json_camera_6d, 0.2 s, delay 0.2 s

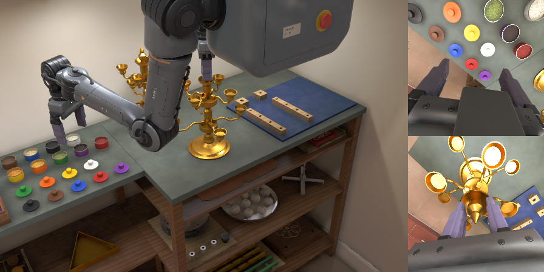R 8 -199 1390, 4 83 56, -9 -55 83, 38. L -410 -15 1356, 4 83 56, 36 -53 77, 94. Base. Camera 898, -3 -83 -56
{"right": {"position": [0.008, -0.199, 1.390], "rotation": [-0.996, 0.078, -0.050, -0.085, -0.554, 0.828], "gripper": 0.038}, "left": {"position": [-0.410, -0.015, 1.356], "rotation": [-0.934, -0.170, 0.314, 0.355, -0.535, 0.767], "gripper": 0.094}, "base": [0.000, 0.000, 0.000]}

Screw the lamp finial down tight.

{"right": {"position": [0.008, -0.199, 1.390], "rotation": [-0.885, 0.288, -0.367, -0.465, -0.483, 0.742], "gripper": 0.031}, "left": {"position": [-0.410, -0.015, 1.356], "rotation": [-0.934, -0.170, 0.314, 0.355, -0.534, 0.767], "gripper": 0.094}, "base": [0.000, 0.000, 0.000]}
